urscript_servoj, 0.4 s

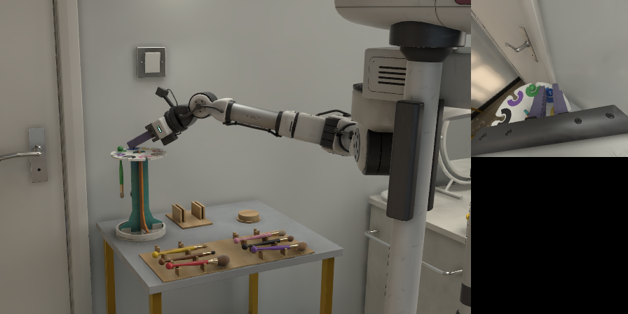R joints 50 80 -78 79 -98 39 -4, 996 -21 1039, 75 43 -49, 50 -87 0, 13. Torso joints 671. Camera -276 965 1377, 66 -72 -23, -74 -68 1
servoj([0.8722, 1.4031, -1.3689, 1.3812, -1.7109, 0.6828, -0.0725])
rq_move(224)
set_torso([0.671])

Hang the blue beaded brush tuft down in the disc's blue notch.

rq_move(196)
